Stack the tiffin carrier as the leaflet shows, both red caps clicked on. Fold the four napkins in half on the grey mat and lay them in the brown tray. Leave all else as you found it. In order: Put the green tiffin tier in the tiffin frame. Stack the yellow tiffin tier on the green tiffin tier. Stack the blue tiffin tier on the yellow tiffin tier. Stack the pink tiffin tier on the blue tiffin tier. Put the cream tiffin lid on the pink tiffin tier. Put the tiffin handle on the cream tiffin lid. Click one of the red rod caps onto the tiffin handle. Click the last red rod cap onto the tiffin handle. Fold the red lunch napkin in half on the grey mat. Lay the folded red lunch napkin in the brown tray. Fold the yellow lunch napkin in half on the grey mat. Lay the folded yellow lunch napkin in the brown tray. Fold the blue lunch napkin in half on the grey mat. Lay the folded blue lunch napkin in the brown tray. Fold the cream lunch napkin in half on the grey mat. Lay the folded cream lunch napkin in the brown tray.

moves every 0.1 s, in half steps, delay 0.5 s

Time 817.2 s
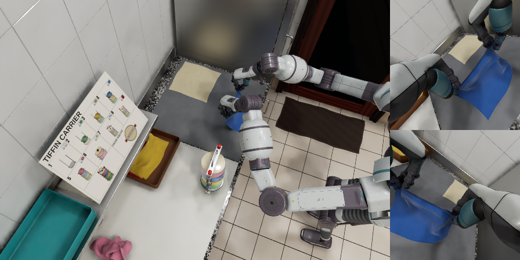C559 R563845527497600501406497534000t519547654i528563655m506561654e689844540 L544848484497600501574502432000t521452653i531436655m506438655e587829358

R482520508501500498500 L480518508501500498500
R485514507 L487514508
R490510505 L490510505
R495504502
L498502499
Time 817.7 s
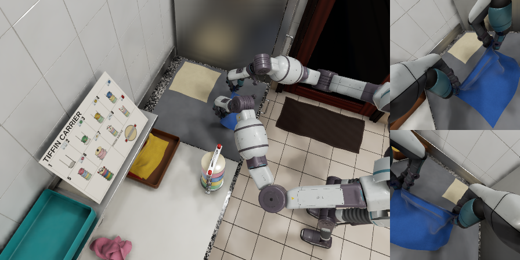C559 R556851530499600500406499534000t519547654i528563655m506561654e685844538 L538854487499600500574501432000t521452653i531436655m506438655e587829362

hold
hold
hold
R497500501 L497500501498498499500
R495500502498498499500 L495500502
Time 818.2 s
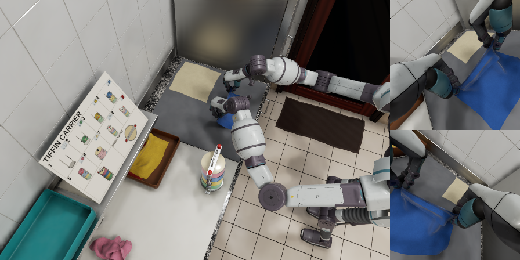C559 R553854531500600501406500534000t519547654i528563655m506561654e683844536 L534857488500600500574500432000t521452653i531436655m506438655e588829364

R490502505 L492500506500498500500
R485502505500496500500 L488504504500496500500
R481502506500494500500 L485504505500494500500
R480502508 L483504505500494500500
R482504508500496500500 L483502507500494500500
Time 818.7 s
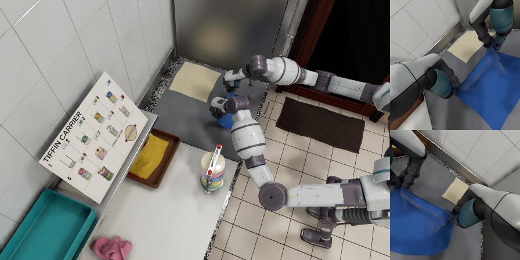C559 R553854531500600501406500533000t519547654i528563655m506561654e683844536 L534857488500600500574500433000t521452653i531436655m506438655e588829364

R482504508500496500500 L485502507
R480502508499494502500 L485502507499494502500
R480502508499494502500 L483504507499494502500
R480504508 L483504507499494502500
R478504507500496500500 L481502506500494500500
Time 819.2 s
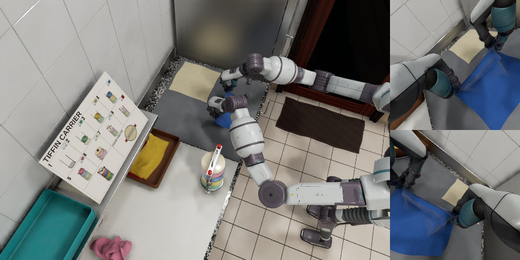C559 R549855533500600500405500530000t519547654i528563655m506561654e680842535 L531858489501600500577499436000t521452653i531436655m506438655e588829366

R478504507500494500500 L483502507502494501500
R480504508500494500500 L483502507502494501500
R483502507500496500500 L485504505
R485502505500496500500 L487502506500496500500
R488500504 L490502505
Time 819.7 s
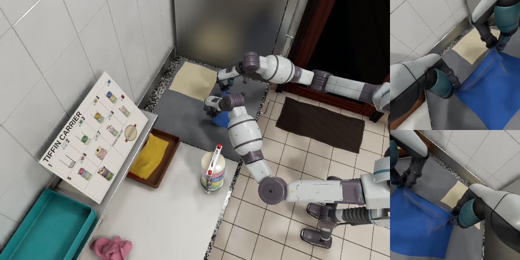C559 R544856535500600500404500526000t519547654i528563655m506561654e677841534 L526859491500600499580499440000t521452653i531436655m506438655e588828370

R492502504 L492502504
L497502501499498502500
hold
R500500500 L502500501
hold
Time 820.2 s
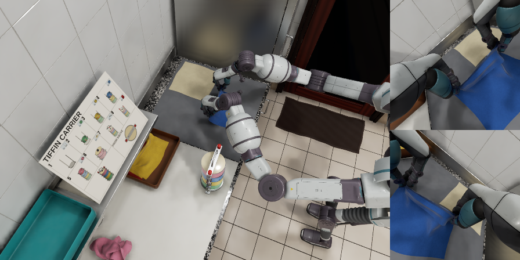C559 R539856536501600499402501522000t519547654i528563655m506561654e673839533 L522859493500600500582500443000t521452653i531436655m506438655e588827373

hold
hold
R502502501 L503502499e497494497
R503504499 L507504498
R506508500 L510506497501500498500
R508512501 L514512497
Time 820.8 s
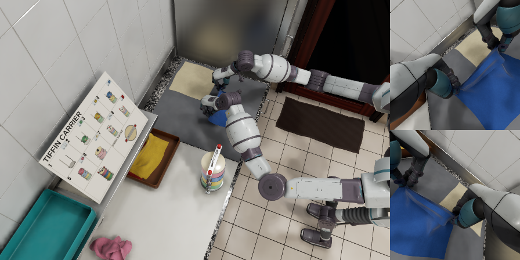C559 R538857537500600500402500522000t519547654i528563655m506561654e672838532 L522860493499600500583500444000t521452653i531436655m506438655e588827374

R510514501 L516512497
R509512499499498502500e516506508 L520512497
R511512500 L520512497500498500500
R513512500502500501500 L522512497
R515512501 L522512497
R515512499 L522510497
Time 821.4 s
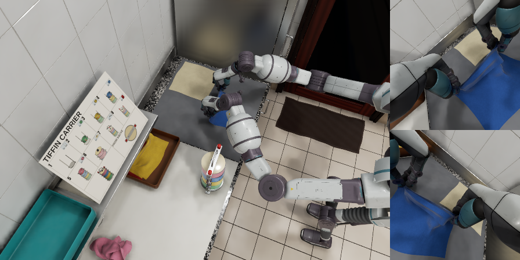C559 R539858537500600500402501522000t519547654i528563655m506561654e673839533 L524861492500600500583500444000t521452653i531436655m506438655e588827373

R515510499 L522508497
R515510499 L524508498500498500500
R517508500 L525508496
R517508500 L525508496499498497500
R517508500 L525506496499498497500
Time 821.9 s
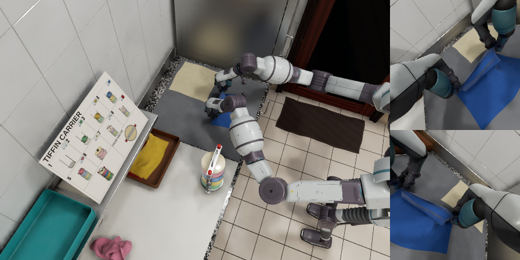C559 R542861537500600500402500521000t519547654i528563655m506561654e677841534 L529864492500600500583500445000t521452653i531436655m506438655e589830370

R515506499500502500500 L524506498
R517506500 L522506497500498500500
R517506500 L522506497
R517506500 L523506495
R516506497 L525506496500498500500e501504490
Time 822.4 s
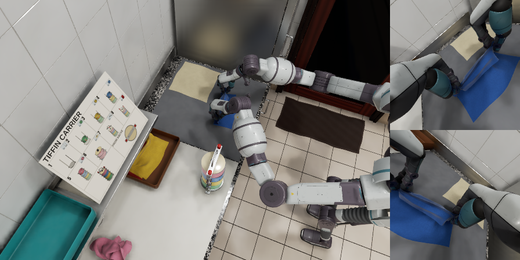C559 R546864537500600500402500521000t519547654i528563655m506561654e681843535 L535866491500600500584500446000t521452653i531436655m506438655e590834368

R515508499 L524506498
R515510499 L524506498
R513512500 L522512497
R511514500 L520514499
R508514501 L515516499
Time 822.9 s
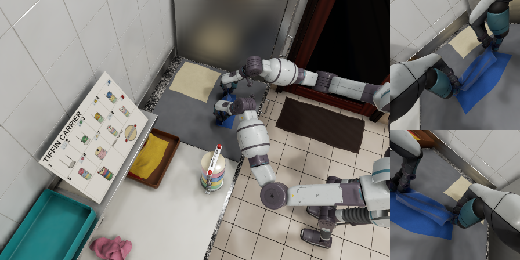C559 R550865536499600500403499522000t519547654i528563655m506561654e685845536 L541867490501600500585499447000t521452653i531436655m506438655e592836367

R506514500 L511516500
R504510499 L506514500
R503508499 L504510499
hold
hold
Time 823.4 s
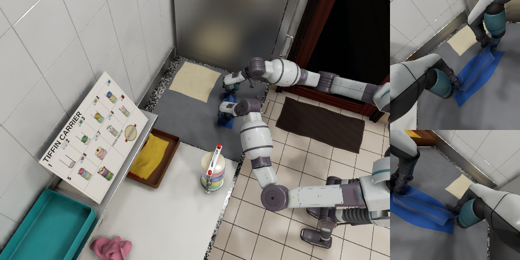C559 R554868536499600500403499522000t519547654i528563655m506561654e689847537 L547869490501600500585500447000t521452653i531436655m506438655e593838365

L500500500
hold
hold
R500498500498500499500 L502496501500498500500
R502494501 L502492501
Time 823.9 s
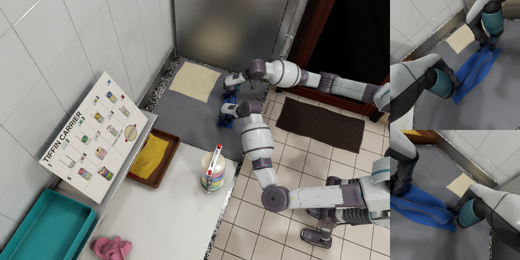C559 R555870536500600500403499522000t519547654i528563655m506561654e690848537 L549872490501600500585499447000t521452653i531436655m506438655e594840364

R502486501499502497500 L502488501498500499500
R503482499499502497500 L503484499
R503478497498500495500 L505480498497500497500
R508478496498500495500 L508478496498498495500
R510478497498500495500 L512480496498498495500
R514482497498500495500 L515482495498500495500
R515486495498500493500 L515486495498500495500
R515490495498500493500 L513488494498500495500
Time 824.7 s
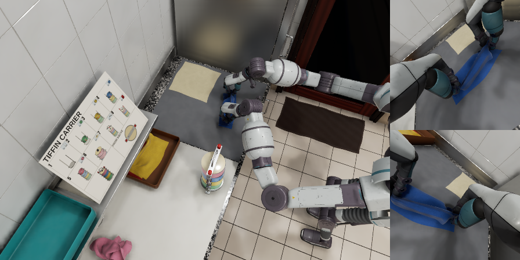C559 R555868536501600499403501523000t519547654i528563655m506561654e689847537 L549870490501600499585499448000t521452653i531436655m506438655e593839365

R510494495498500495500 L510492495498500495500
R508496496 L508494496
L503496499499500497500
hold
L500500500
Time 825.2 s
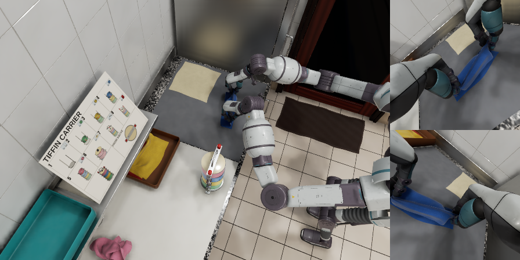C559 R558863535505600497403506523000t519547654i528563655m506561654e688845538 L552865489505600498585494448000t521452653i531436655m506438655e592837366

R500500500
hold
hold
hold
R500502500 L498502499
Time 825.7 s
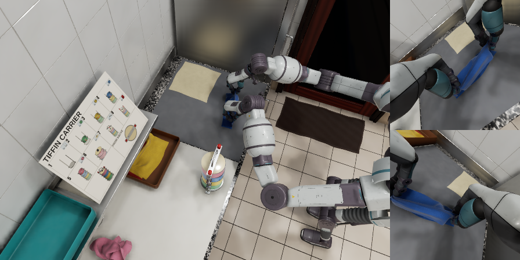C559 R560862534507600496403508523000t519547654i528563655m506561654e689845539 L554864488508600497585491449000t521452653i531436655m506438655e592837366

R497504501 L497506501
R497508501 L497510501499500502500
R496512501 L497512501e499500496
R495514502 L496514501501500503500e498500493
R495516502502500501500 L494514500
R493516502501500503500 L494518500501502503500
R493516502501500503500 L493518502501502503500
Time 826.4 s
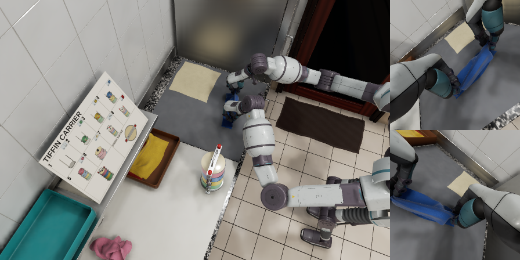C559 R560863534508600496403508523000t519547654i528563655m506561654e689845539 L554865488508600497585491449000t521452653i531436655m506438655e592837366

R492514504501500503500 L493518502501500503500
R493514502503500503500 L494516504501500503500
R493514502 L495516502501500503500
R495512502501500504500 L495514502501500503500
R495508502 L496510501501500503500
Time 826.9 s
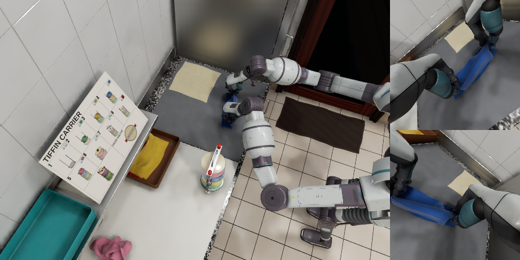C559 R558866534507600497403507523000t519547654i528563655m506561654e689846538 L552869488506600497585493448000t521452653i531436655m506438655e592838365

R497506501 L497506501501500503500
R497502501
hold
hold
hold
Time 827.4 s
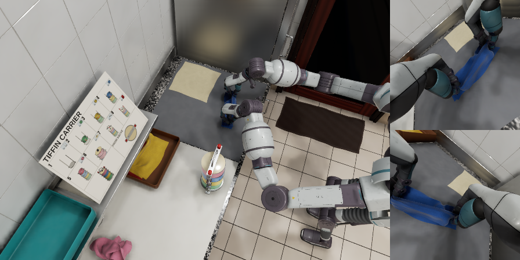C559 R557870535504600498403504523000t519547654i528563655m506561654e689847537 L551872489504600498585496448000t521452653i531436655m506438655e593840365

Lt502479492i498514494m501506496
Lt501495497i498499499m500493499
Lt500513500i499482501m500483500
Lt500521500i499479500m500479500
Lt500522501i500479500m500483500
Lt500512500i500488499m500487500
L500500500i500495499m500493500
hold
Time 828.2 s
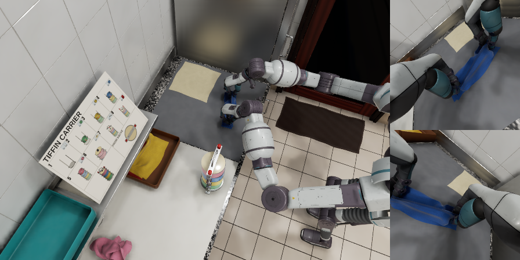C559 R556870535504600498403504523000t519547654i528563655m506561654e689848537 L550873489503600498585497448000t521452653i531435655m506437654e594840365

hold
hold
hold
hold
hold
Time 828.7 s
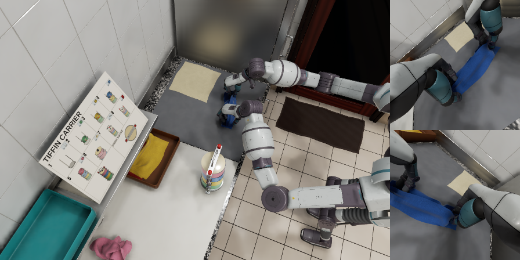C559 R556870535504600498403504523000t519547654i528563655m506561654e689848537 L550873489503600498585497448040t521472653i530411655m506412654e594840365

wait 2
R497500501
R493500502502502501500 L497498501502500501500
R489498500 L497496501
R487498500502502501500 L496496501501500503500
R484498503500502500500 L497494501
R483498505500504500500 L497492501501500503500
R485500505500506500500 L497490501
R487502506502506501500 L497492501501500503500
R488502504502506501500 L497494501
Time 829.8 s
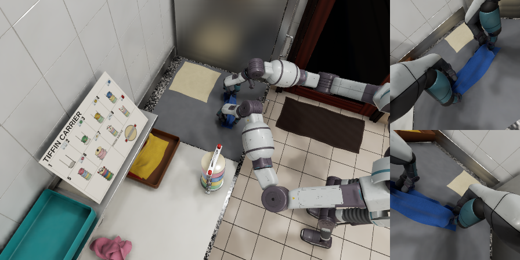C559 R555870536503600499403504524000t519547654i528563655m506561654e688848536 L550873489503600499585497448041t521473653i530411654m506411654e594840364

R488500504 L500496500
R490500503500502500500 L500496500
R495500502500502500500
hold
L500500500
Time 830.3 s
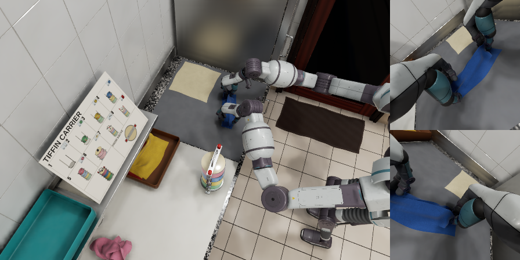C559 R551870537503600499404504528000t519547654i528563655m506561654e685847535 L549871489500600500585500448041t521473653i530411654m506411654e593840364

hold
hold
Rt504523491i500485494m500496497
Rt503506497i501505501m499509500
Rt502485499i502519500m500522501
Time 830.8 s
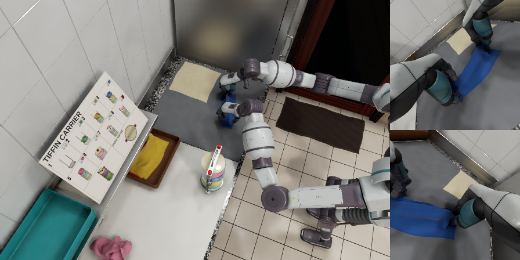C559 R550870537503600499405504530000t519547654i528563655m506561654e683846534 L549870489500600500585500448041t521473653i530411654m506411654e593839364

Rt502478500i501525501m500526501
Rt501475501i501523500m500520500
Rt500487500i500513499m500511499
Rt500496500m500505500
Rm500502500
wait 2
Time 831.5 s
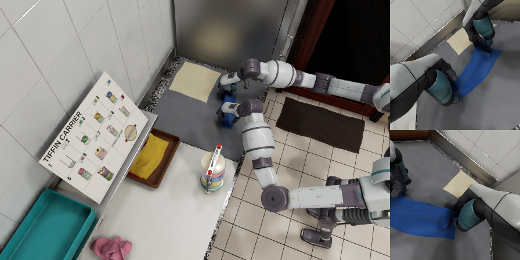C559 R550870537503600499405503530021t521537653i530578656m506580655e683847534 L549870489500600500585500448041t521473653i530411654m506411654e593839364

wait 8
R499498502 L500498500
R497494501 L497494501
R497490503499500502500 L497490501
R495486502 L495484502
R496482505501500503500e497488508 L494482504
R494476504 L490478505
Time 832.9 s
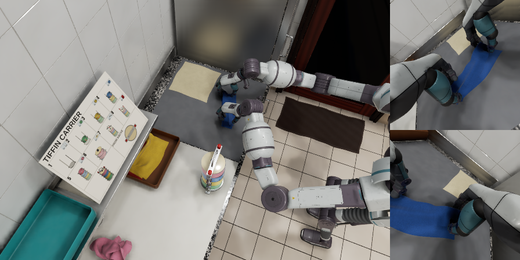C559 R550870537503600499405503530046t521525654i530591655m506591654e683846534 L549870489500600500585500448041t521473653i530411654m506411654e593839364

R494474504 L487478506
R493476502499498502500 L485478507
R491474501501496503500 L482480508
R493474502 L482482508
R494474500 L482482508
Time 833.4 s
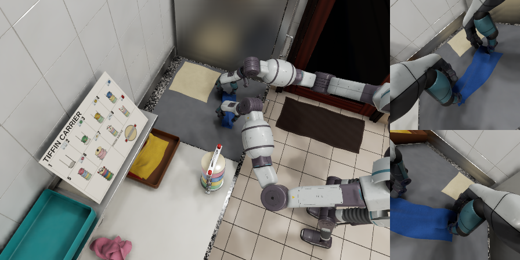C559 R548867538502600499405502530046t521525654i530591655m506591654e682845535 L548867490500600500585500448041t521473653i530411654m506411654e592838365

R494476500500498500500 L482480508
R494476500 L482482508
R495476502499498502500 L487484508e493482508
R497482503 L489488507
R497488501 L490490505
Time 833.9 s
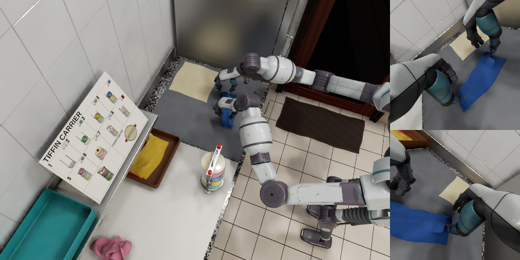C559 R547860539501600500404501528046t521525654i530591655m506591654e680842536 L544861492500600500585500448041t521473653i530411654m506411654e591835368

R498494499
L497498501
hold
hold
hold
